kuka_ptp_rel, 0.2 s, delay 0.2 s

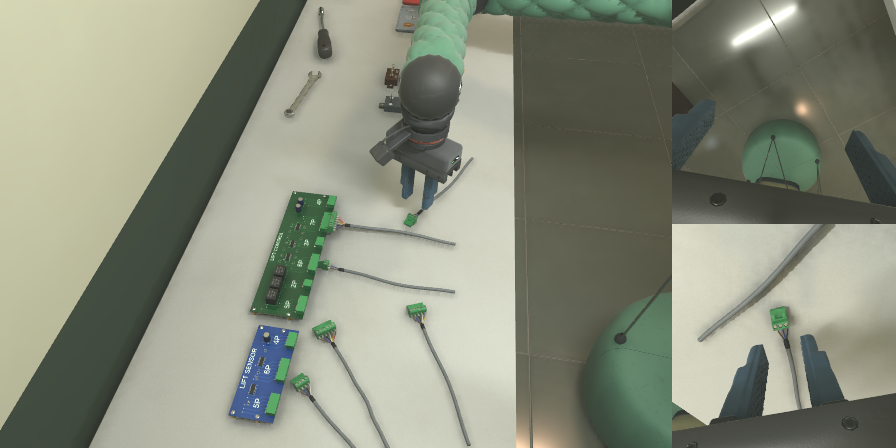R joints 61 68 -57 116 -98 99 -152, 670 -413 853, 1 0 -100, 28 -96 0, 29. L joints 76 38 -58 108 86 -115 66, 733 155 993, 0 0 -100, 0 -100 0, 110. Torso joints 532. Camera 1154 99 1532, -36 -58 -73, -83 55 -2

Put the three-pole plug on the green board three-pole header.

R: PTP_REL {A1 -0.31, A2 -0.45, A3 -0.42, A4 -0.39, A5 -0.53, A6 0.00, A7 -0.19}
R: GRIP(24.8)
